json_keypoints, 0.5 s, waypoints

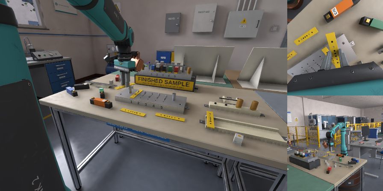R 584 143 894, -1 1 -100, 34 94 0, 23. Base. Camera 24 -192 1107, 85 35 -39, 38 -92 1
{"arm": {"points": [585.4, 141.8, 1014.3, 577.0, 122.5, 894.2, 591.7, 162.6, 894.3]}, "base": [0.0, 0.0, 0.000]}

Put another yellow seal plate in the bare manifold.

{"arm": {"points": [625.5, 59.1, 984.6, 625.4, 48.3, 864.7, 625.4, 68.3, 864.5]}, "base": [0.0, 0.1, 0.000]}
